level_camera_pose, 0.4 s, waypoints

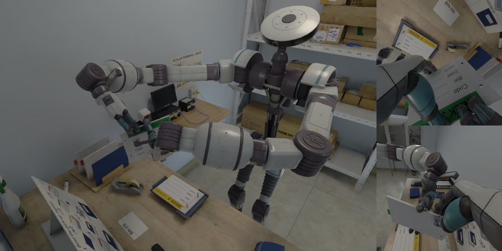R -212 494 769, 40 91 8, 41 -10 -91, 0, tips 22 49 153, 35 69 155, 10 70 154. L -149 558 798, -44 9 89, -18 -98 1, 119, tips 21 26 145, 30 -139 148, 6 -138 150. Base. Camera 916, 1 52 85, 100 -1 0
R447624442540591508541490409000t500500500i500500500m500500500 L463640450456509589482402501119t500500500i500500500m500500500 B500500500

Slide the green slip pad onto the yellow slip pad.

R447624442540591508541490409003t500499500i500501500m500501500 L463639450456509589482402501119t500491503i500515505m500507502
